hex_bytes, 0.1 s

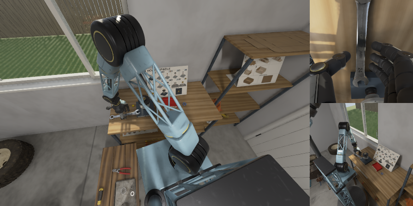R -272 806 487, 10 99 8, -15 -6 99, 47, tips 0 -39 176, 30 31 178, 0 32 178, -30 32 178. Camera 855, 0 80 60, 100 0 0

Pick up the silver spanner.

8067FC80B800800800B7A8007D281180082580B80082480D80082180D
